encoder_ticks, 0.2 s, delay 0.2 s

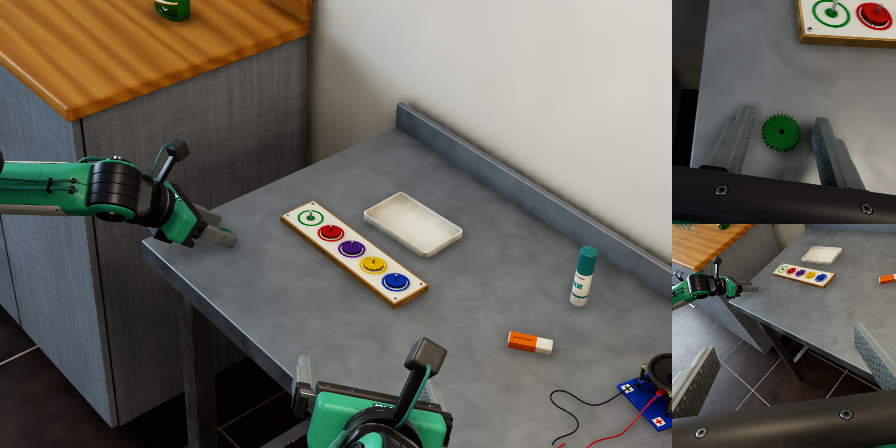R joints 57 20 -23 95 -77 89 -24, 590 -51 334, -12 92 -37, 98 5 -20, 110. L joints -49 35 36 136 13 -58 -132, 341 568 15, 64 45 -62, 57 -82 0, 48. Torso joints 578. Camera 598 -798 1093, -4 79 -61, 100 8 3
2695,2281,1789,3133,1171,3060,1780,110,1488,2441,2459,3600,2195,1387,542,48,578

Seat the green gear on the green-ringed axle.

2695,2280,1789,3133,1171,3059,1780,110,1488,2442,2460,3600,2196,1387,541,22,578
